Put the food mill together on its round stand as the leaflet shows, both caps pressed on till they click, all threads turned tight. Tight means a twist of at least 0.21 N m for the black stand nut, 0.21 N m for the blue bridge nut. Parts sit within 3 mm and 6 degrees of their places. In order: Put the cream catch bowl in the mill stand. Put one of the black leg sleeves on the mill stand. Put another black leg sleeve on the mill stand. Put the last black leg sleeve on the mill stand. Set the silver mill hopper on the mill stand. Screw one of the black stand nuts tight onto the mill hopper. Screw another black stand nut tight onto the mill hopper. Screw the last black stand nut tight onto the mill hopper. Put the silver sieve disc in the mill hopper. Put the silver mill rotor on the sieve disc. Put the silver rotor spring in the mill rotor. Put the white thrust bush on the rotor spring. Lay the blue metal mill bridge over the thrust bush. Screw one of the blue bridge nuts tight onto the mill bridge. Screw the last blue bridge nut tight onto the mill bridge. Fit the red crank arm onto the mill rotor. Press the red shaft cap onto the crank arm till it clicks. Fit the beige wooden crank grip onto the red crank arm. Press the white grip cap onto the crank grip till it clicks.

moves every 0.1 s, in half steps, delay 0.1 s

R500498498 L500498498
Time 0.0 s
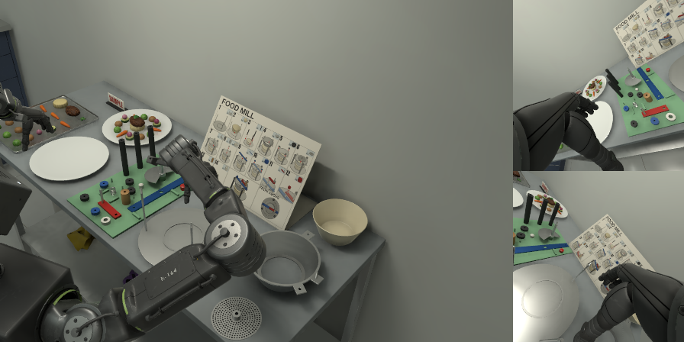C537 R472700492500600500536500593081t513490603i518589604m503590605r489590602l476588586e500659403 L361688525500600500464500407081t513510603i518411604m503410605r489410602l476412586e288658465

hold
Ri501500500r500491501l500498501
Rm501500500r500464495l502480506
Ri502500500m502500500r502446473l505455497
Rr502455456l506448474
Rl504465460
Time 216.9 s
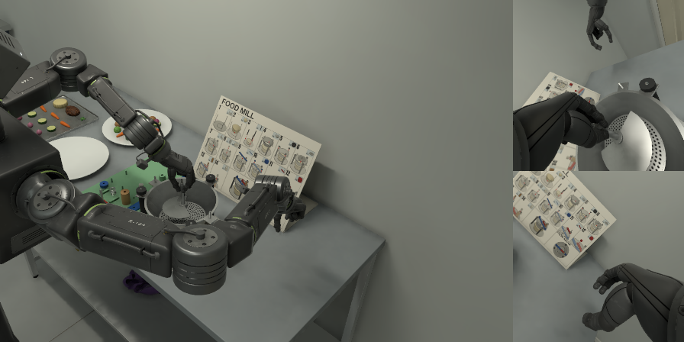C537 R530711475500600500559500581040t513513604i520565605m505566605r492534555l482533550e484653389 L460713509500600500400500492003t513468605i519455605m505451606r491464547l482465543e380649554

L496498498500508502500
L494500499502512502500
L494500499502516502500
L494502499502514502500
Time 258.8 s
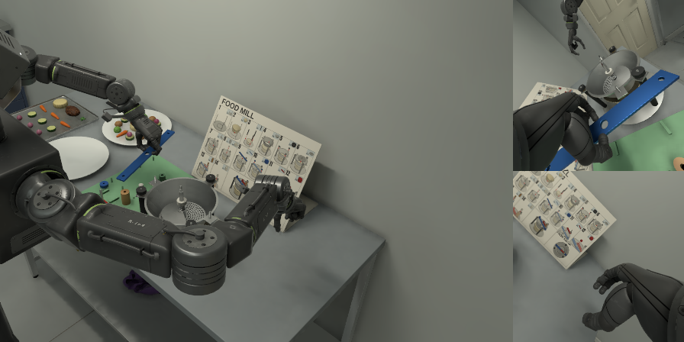C537 R530711475500600500559500581040t513513604i520565605m505566605r492534555l482533550e484654389 L431711548499600499409500542014t514479592i514443592m505462553r491464547l482465543e338653568

L515444452494452501500
L519450452494452501500
L522456449496452500500e535440486
L524460449496450500500e541446485
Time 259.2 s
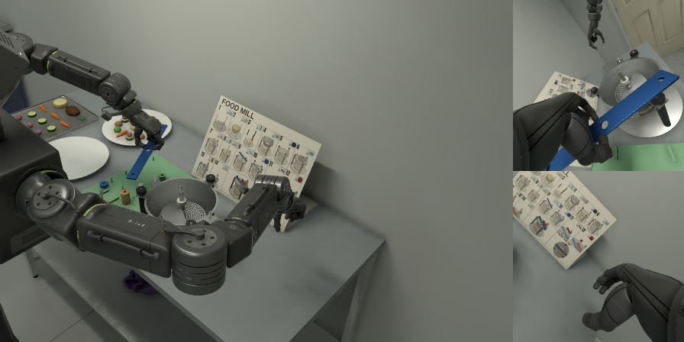C537 R530711475500600500559500581040t513513604i520565605m505566605r492534555l482533550e484654389 L434703541499600497401500516014t514479592i514443592m505462553r491464547l482465543e341644567

L528466446496450500500e552452482
L530472446496450500500
L534478446496450500500
L536482446496450500500
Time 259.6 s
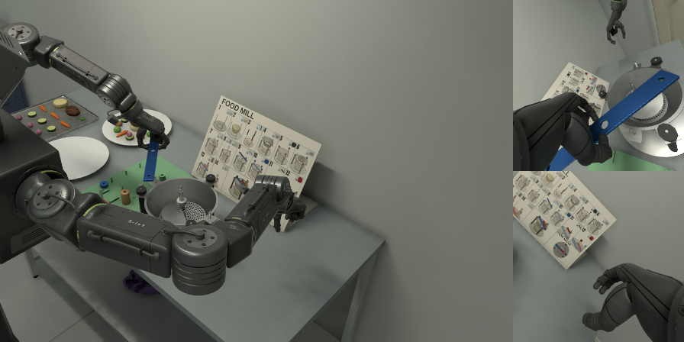C537 R530711475500600500559500581040t513513604i520565605m505566605r492534555l482533550e484654389 L438699533499600495400499492014t514479592i514443592m505462553r491464547l482465543e347638565

L538488445496450500500
L540492445496450498500
L542500445496450498500
L544506445496450498500e594490455
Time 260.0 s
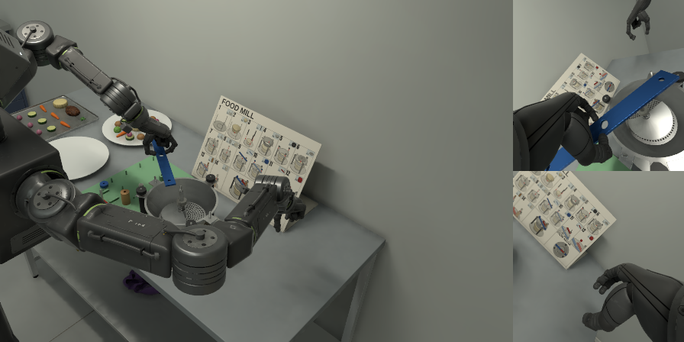C537 R530711475500600500559500581040t513513604i520565605m505566605r492534555l482533550e484654389 L446697523501600493407498462014t514479592i514443592m505462553r491464547l482465543e362634559

L546514444496450500500
L548520444498452500500
L545528449498456500500
L537534456498460500500
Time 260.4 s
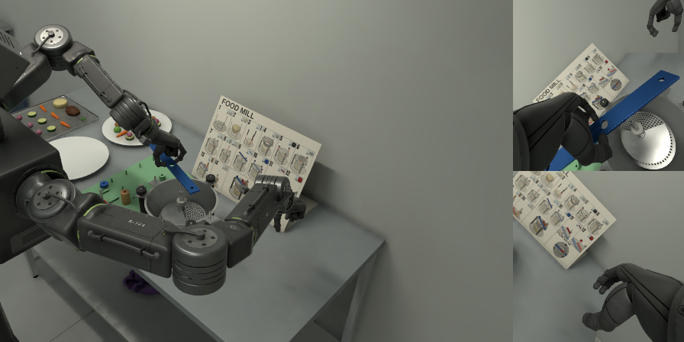C537 R530711475500600500559500581040t513513604i520565605m505566605r492534555l482533550e484654389 L454701515502600492421497439014t514479592i514443592m505462553r491464547l482465543e378634551

L525538469498470500500e560518459
L514536480498478500500e543508467
L503530492e527498475
L498522496e516494482
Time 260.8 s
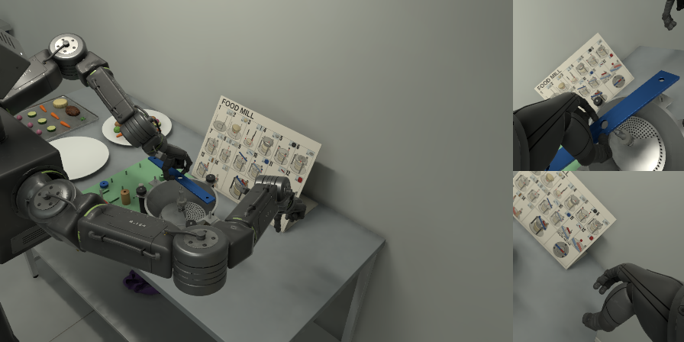C537 R530711475500600500559500581040t513513604i520565605m505566605r492534555l482533550e484654389 L458707511503600491431495428014t514479592i514443592m505462553r491464547l482465543e386636545

L496514498500498498500e509494489
hold
L498502500
hold
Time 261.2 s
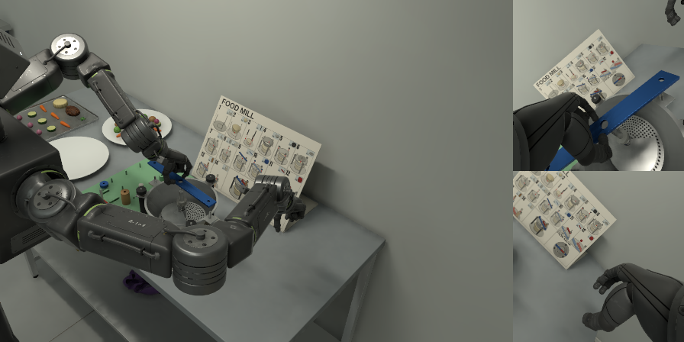C537 R530711475500600500559500581040t513513604i520565605m505566605r492534555l482533550e484654389 L458709511504600491431496427014t514479592i514443592m505462553r491464547l482465543e386635544

hold
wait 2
L496502498500498498500
L496506498500496496500
L496508498498494496500
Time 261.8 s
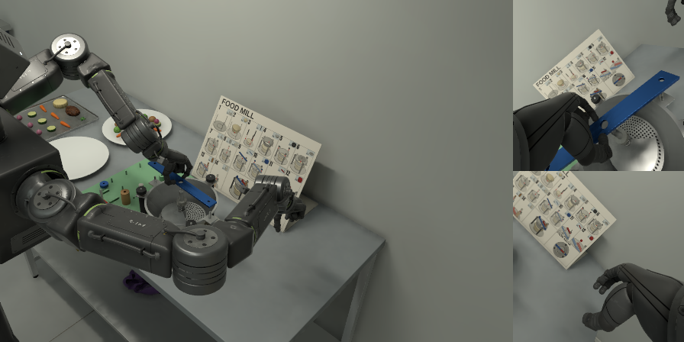C537 R530711475500600500559500581040t513513604i520565605m505566605r492534555l482533550e484654389 L458709511504599491432496427014t514479592i514443592m505462553r491464547l482465543e387635544

L496508500497494494500
L496510500
L494510501
L496512498
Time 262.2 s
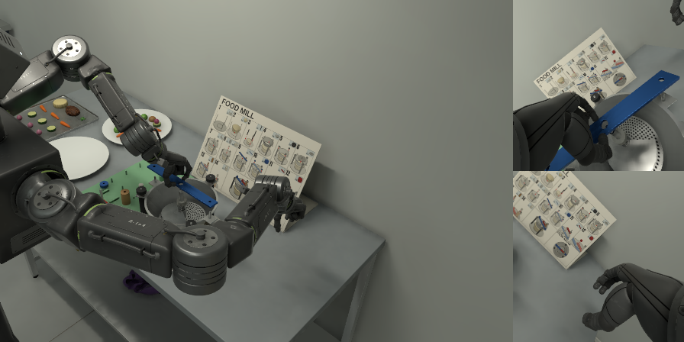C537 R530711475500600500559500581040t513513604i520565605m505566605r492534555l482533550e484654389 L458711511507599490434497425014t514479592i514443592m505462553r491464547l482465543e387637544

L496512498
L496512498
L496510500
L496510500
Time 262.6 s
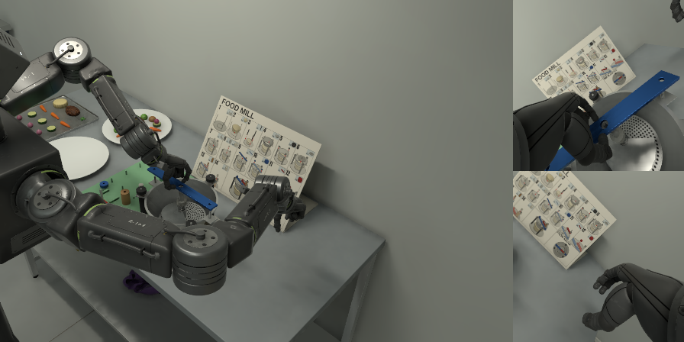C537 R530711475500600500559500581040t513513604i520565605m505566605r492534555l482533550e484654389 L458713510507599490434497425014t514479592i514443592m505462553r491464547l482465543e387638545

L496510500
L496512500
L496512500
L498512500
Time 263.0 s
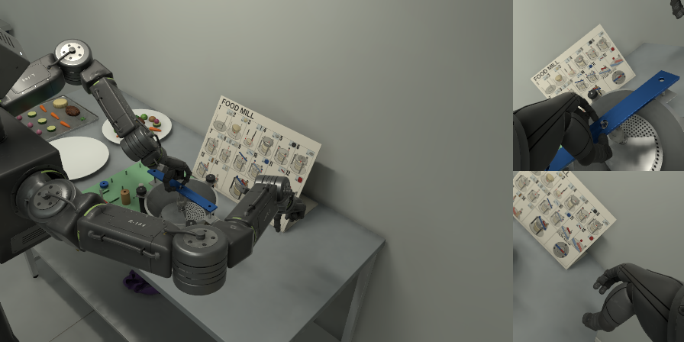C537 R530711475500600500559500581040t513513604i520565605m505566605r492534555l482533550e484654389 L458715511507599490434497425014t514479592i514443592m505462553r491464547l482465543e388640545

L498510500
L498510500
L496510500
L496510500
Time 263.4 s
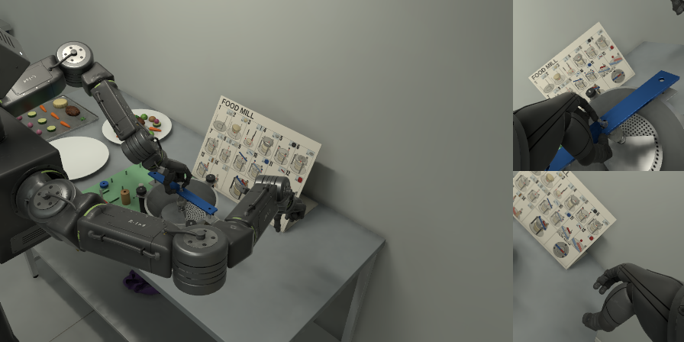C537 R530711475500600500559500581040t513513604i520565605m505566605r492534555l482533550e484654389 L458717511507599490434497425014t514479592i514443592m505462553r491464547l482465543e388641545

L496510500
L496510500
L496512498
L496512498
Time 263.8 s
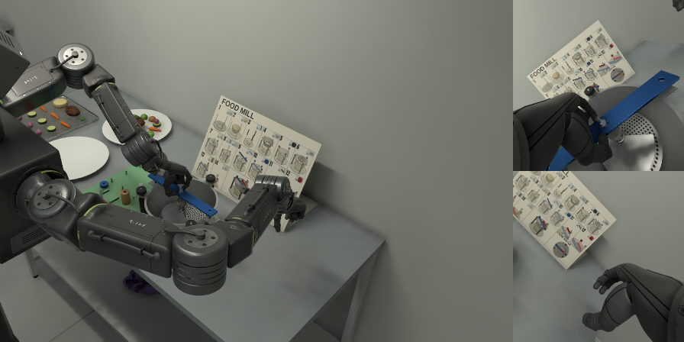C537 R530711475500600500559500581040t513513604i520565605m505566605r492534555l482533550e484654389 L458719511507599490434497425014t514479592i514443592m505462553r491464547l482465543e389642545

L496512500
L498510500
L498510500e507504493
L496510500
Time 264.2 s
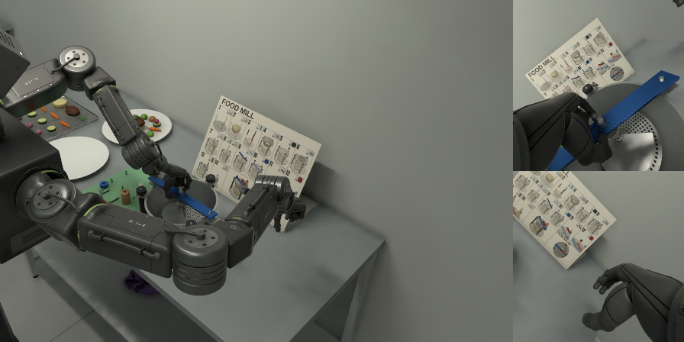C537 R530711475500600500559500581040t513513604i520565605m505566605r492534555l482533550e484654389 L458722511507599490434497425014t514479592i514443592m505462553r491464547l482465543e389644544

L496512498
L496512498
L496512498
hold
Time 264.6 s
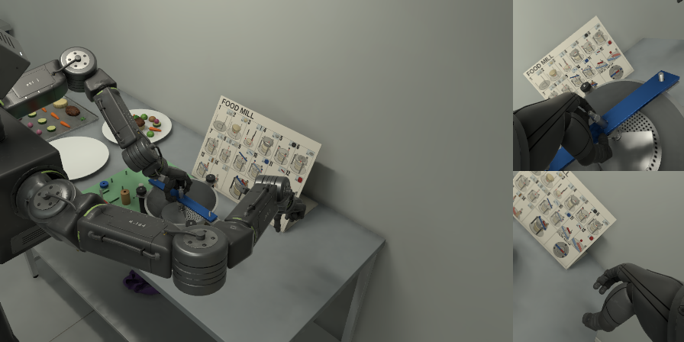C537 R530711475500600500559500581040t513513604i520565605m505566605r492534555l482533550e484654389 L458724511507599490434497425014t514479592i514443592m505462553r491464547l482465543e390645544

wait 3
Lt500488494i502512495
Lt500501500i500501500
Li500499500
L498500500t500502500i500498500
Lt500502500i500498500
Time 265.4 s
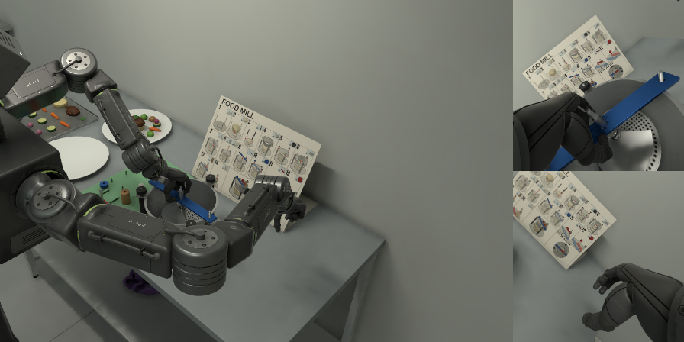C537 R530711475500600500559500581040t513513604i520565605m505566605r492534555l482533550e484654389 L458724511507599490434497425015t514480592i514443592m505462553r491464547l482465543e390645544

Lt500503500i500497500
Lt499507500i499494500m500501504r500501503l500501503
Lt499504499i499496499m500500505
Lm500500506r500502506l500502505
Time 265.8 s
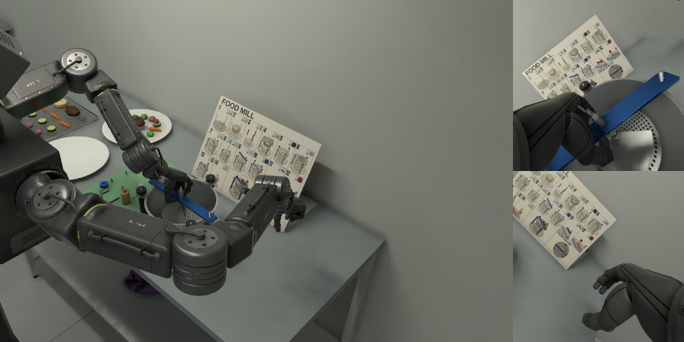C537 R530711475500600500559500581040t513513604i520565605m505566605r492534555l482533550e484654389 L458724511507599490434497425022t514485592i514438592m505463554r491465548l482466544e390645544

Lm500500505r500501503l500500503
L496494500m500501504
L496486500m500501503r500500502l501500501
L496472500m500500502l501500501
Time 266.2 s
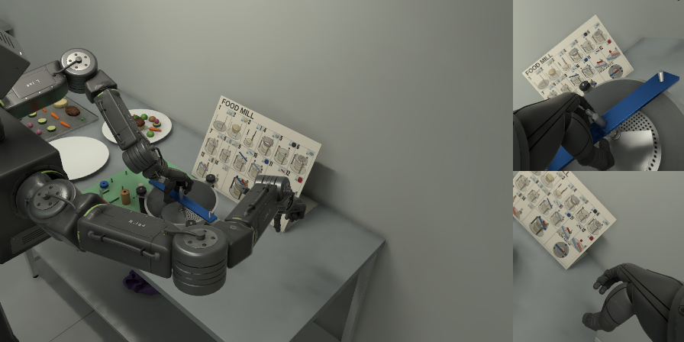C537 R530711475500600500559500581040t513513604i520565605m505566605r492534555l482533550e484654389 L458724511507599490434497425023t513486591i513437591m505463561r491466552l481466547e390645544

L496454498
L498442498r500500502l500500501
L498438500e490462497
L496446500
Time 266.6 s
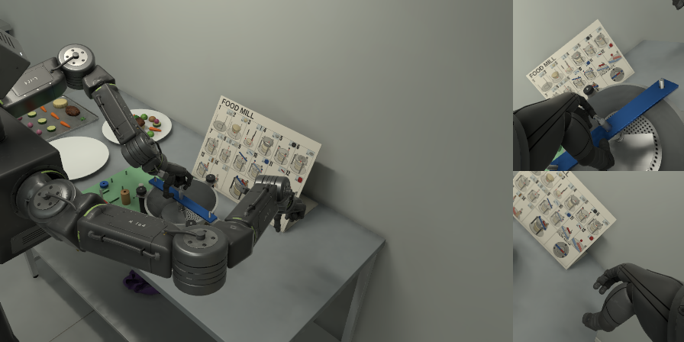C537 R530711475500600500559500581040t513513604i520565605m505566605r492534555l482533550e484654389 L458717511507599490434497425023t513486591i513437591m505463562r492466554l482466549e388640545

L496458500r500500501l500500501
L496474500
L498486500
Ll501501500
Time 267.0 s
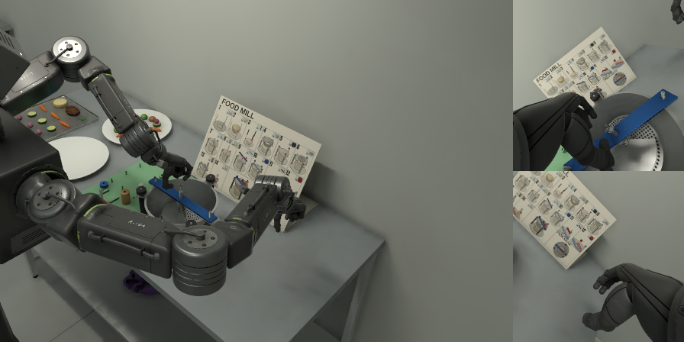C537 R530711475500600500559500581040t513513604i520565605m505566605r492534555l482533550e484654389 L458711511507599490434497425023t513486591i513437591m505463562r492466555l482466550e387637545

hold
hold
L496498498
Lt501501503i500497505m500500504
Lt501507510i501489512m499496520
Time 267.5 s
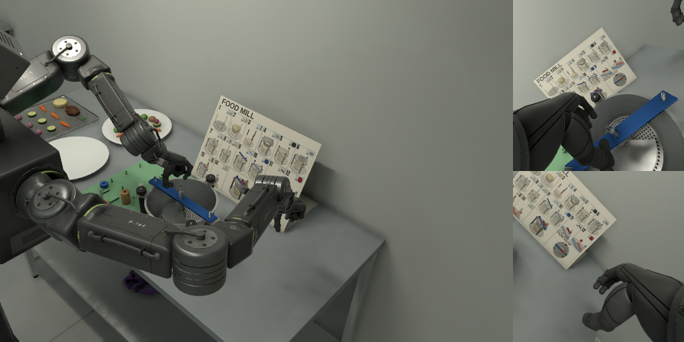C537 R530711475500600500559500581040t513513604i520565605m505566605r492534555l482533550e484654389 L458711511507599490434497425024t513486591i513436592m505463563r492466556l482467550e387637544

Lt502517513i502480513m499481536
Lt500521509i504479507m500454537
Lt499518503i505489502m501452524
Lt498510500i505494500m501467508
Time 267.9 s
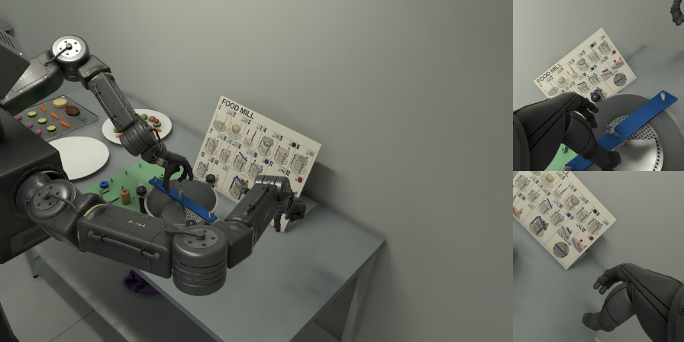C537 R530711475500600500559500581040t513513604i520565605m505566605r492534555l482533550e484654389 L458711511507599490434497425066t514503604i516414605m504436603r492466556l482467550e387637544

Lm501484500
hold
hold
hold
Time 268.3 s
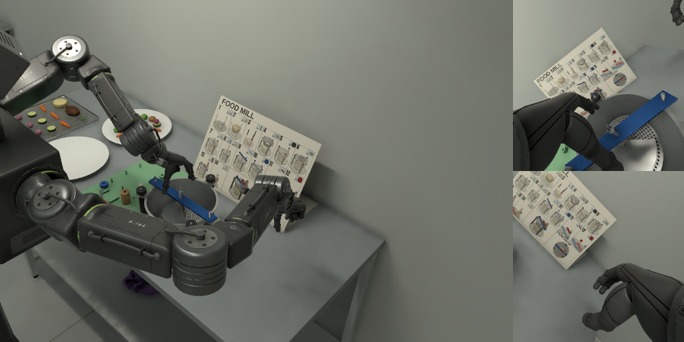C537 R530711475500600500559500581040t513513604i520565605m505566605r492534555l482533550e484654389 L458711511507599490434497425081t513510603i520413605m505411605r492466556l482467550e387637544

L489500509t500498501i500503501m500503500
L478500519502502500500t500492501i500508500m500509500
L458500541502506500500t500489501i500511500m500512500
L438502561502512502500t500488500i500509499m500512500e435492550
L415504588502518502500t500492500i500510499m500512500e403488565
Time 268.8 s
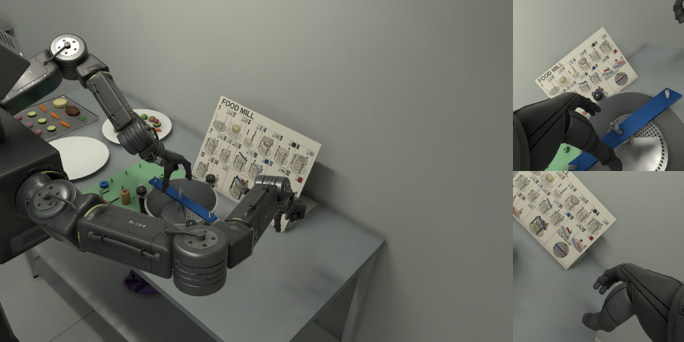C537 R530711475500600500559500581040t513513604i520565605m505566605r492534555l482533550e484654389 L454711514507599490432498426069t513503604i520423605m505420605r492466556l482467550e381636549

L396508608504522502500t500496499i500512500m500512500e373490573
L383510622504526502500t500496498i500506500m500511500e347494574
L375514627506530501500t500491499i500506500m500505500e332502565
L374516629506532503500t500497500i500502500e321516554
